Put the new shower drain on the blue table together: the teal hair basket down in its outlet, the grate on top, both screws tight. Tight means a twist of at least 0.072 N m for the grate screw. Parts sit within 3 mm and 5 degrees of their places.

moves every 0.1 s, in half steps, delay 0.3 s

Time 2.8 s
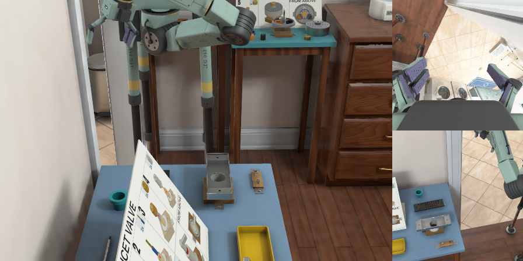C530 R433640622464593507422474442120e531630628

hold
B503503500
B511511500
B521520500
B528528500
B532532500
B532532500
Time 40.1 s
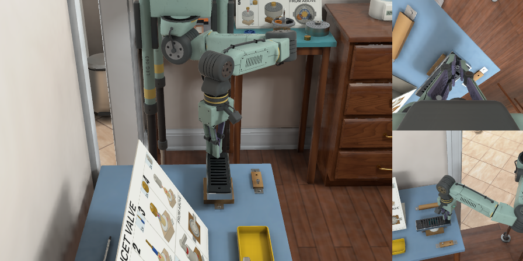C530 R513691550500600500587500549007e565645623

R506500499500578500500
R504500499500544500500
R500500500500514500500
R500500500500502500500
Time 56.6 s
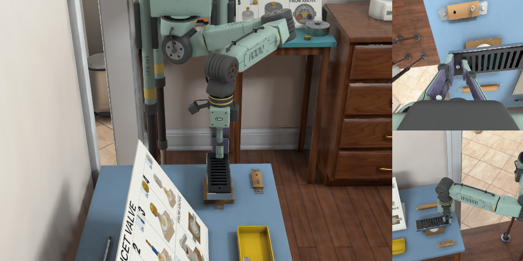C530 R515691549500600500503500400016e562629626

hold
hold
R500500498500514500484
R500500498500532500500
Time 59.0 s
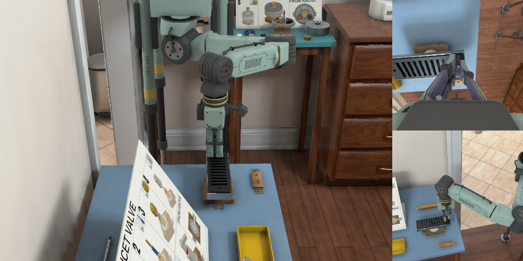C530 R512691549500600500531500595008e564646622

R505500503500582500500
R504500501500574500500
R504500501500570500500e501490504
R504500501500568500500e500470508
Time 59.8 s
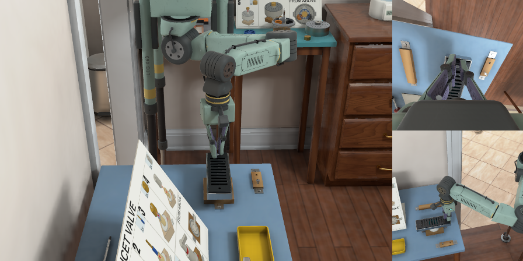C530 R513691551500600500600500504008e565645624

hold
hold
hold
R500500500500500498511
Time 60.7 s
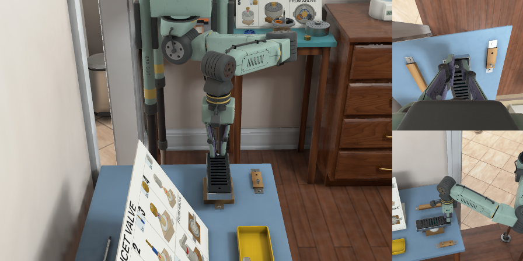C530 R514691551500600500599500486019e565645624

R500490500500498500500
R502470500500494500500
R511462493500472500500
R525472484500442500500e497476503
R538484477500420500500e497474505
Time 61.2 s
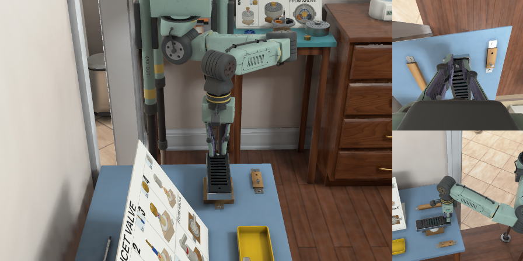C530 R514688550500600500599500488019e565644623

R545490474500408500500e497476507
R546494476500406500500e497480503
R545498474500406500500e497482503
R547500473500404500500e496484501
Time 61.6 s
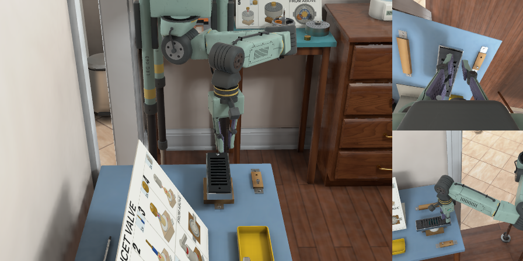C530 R521684546500600500592500540019e564639624

R547502473500406498500e496490499
R547504473500404498500e495490497
R545506474500406500500e495492495
R538514477498406500500e497496497
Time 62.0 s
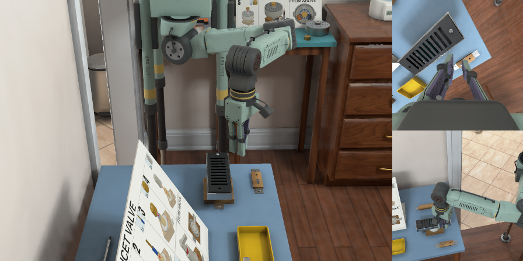C530 R531683541500600500544500590019e563636624

R525526484500406498500e498498498
R514538491500406498500e500502500
R505546497500408498500e502506502
R502548500500416500500e505510503
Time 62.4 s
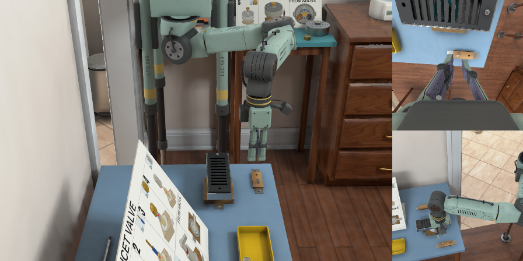C530 R539687536500600500476499597019e562635623

R500540500500430500500
R500528500498448500500
R498520500498464500500
R500512500500478500500
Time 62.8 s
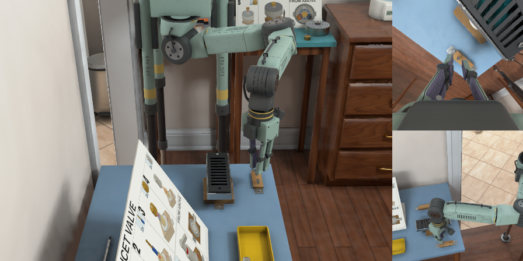C530 R540696536500600501425500566019e563637623

hold
R500502500500498500500
hold
hold
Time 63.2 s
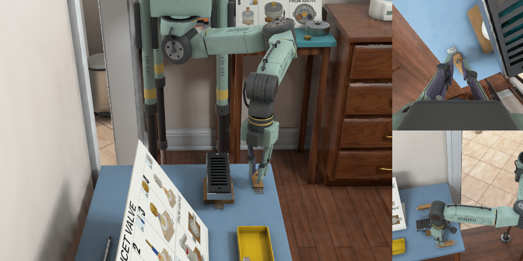C530 R540699536500600500414500551019e563638623

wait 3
R500504500
R500512500
R500518500
R500520500e500502498
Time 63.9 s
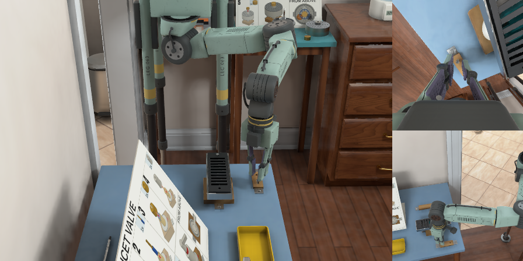C530 R540699536500600500414500551019e563638623

R500520500
R500516500
R500512500
hold
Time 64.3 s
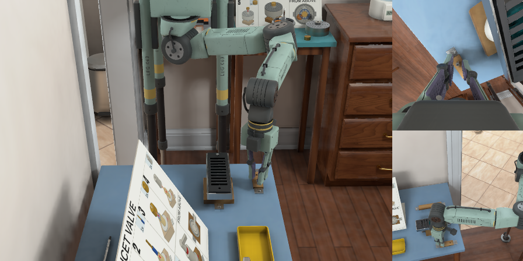C530 R540703536500600500414500551019e563639623

R500504500
hold
hold
hold
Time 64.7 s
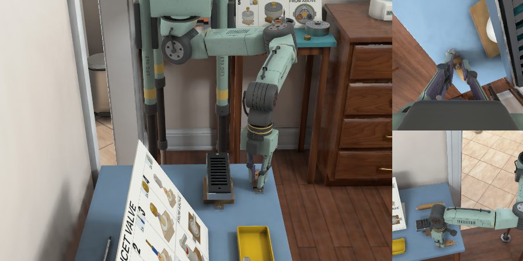C530 R540705536500600500414500551019e564640623

R500500500500500500481
hold
hold
hold
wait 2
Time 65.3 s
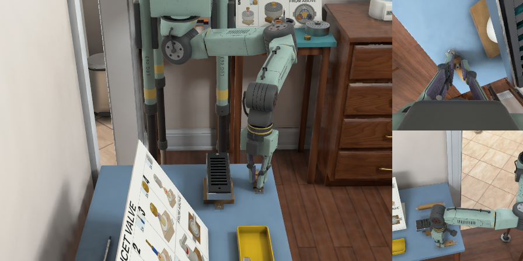C530 R540705536500600500414500551010e564640623

hold
hold
hold
hold
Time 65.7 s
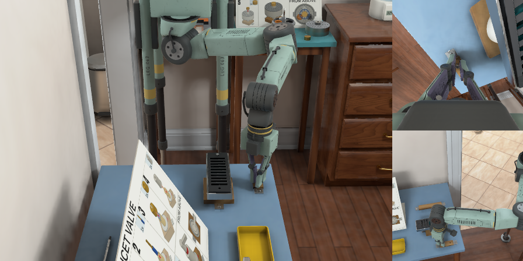C530 R540705536500600500414500551008e564640623

R500478500
R500452500500494500500
R500426502500468500500e491458504
R500418500500440500500e484446502
R495428495500420500500e481452496
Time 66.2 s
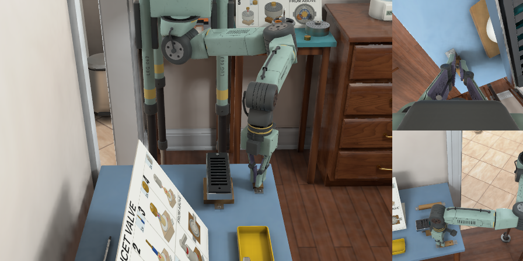C530 R540702536500600500414500551008e563638623

R488446490500406500500e479462490
R477468480500402500500e480488474
R471482472500402500500e478500466
R464490465500400502500e471494461
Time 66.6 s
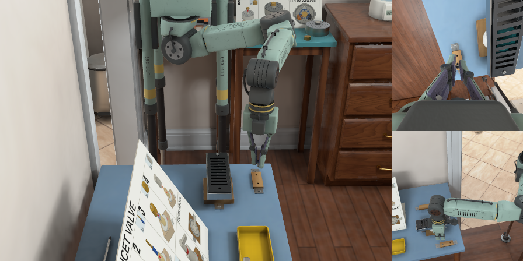C530 R539687535500600500400500506008e560629623

R459494462500400500500
R459496462500402500500e469502460
R458498460500400500500e470512457
R459502462498402500500e469506462
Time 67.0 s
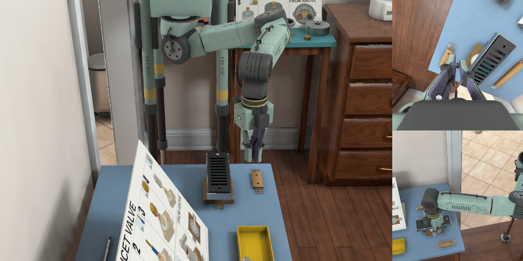C530 R533683529500600501421500439008e554627615

R459502462498402498500e464496465
R459504462500404498500e460494466
R461506464500408500500e460494466
R466508469498420500500
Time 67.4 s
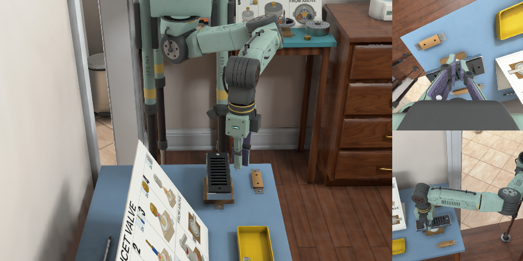C530 R524683521500600500481500402008e547628607

R474506477498434500500
R482506485500452500500
R492508493500470500500
R498506498498486500500
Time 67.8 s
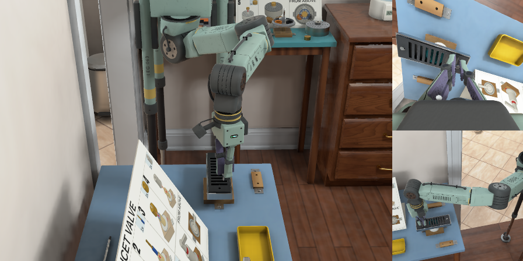C530 R516684513500600500543500410008e539628600

hold
R500498500500500500500
hold
hold
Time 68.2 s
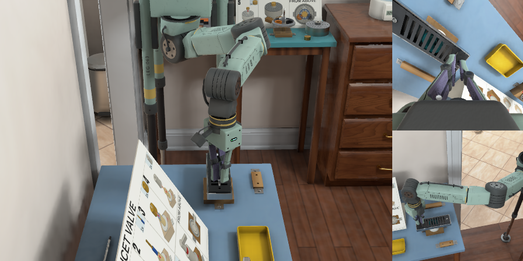C530 R515685512500600500560500420008e539629600

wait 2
R500502500
R500504500
R500508500
R500510498500498500500
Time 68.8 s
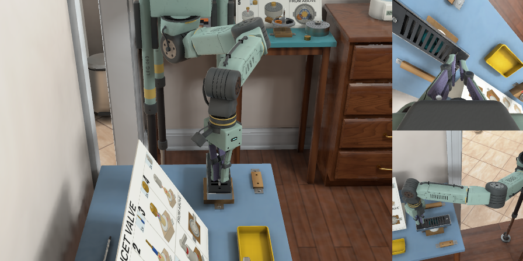C530 R515685512500600500560500420008e539629599

R500512498
R500512500
R500512502
R502512500
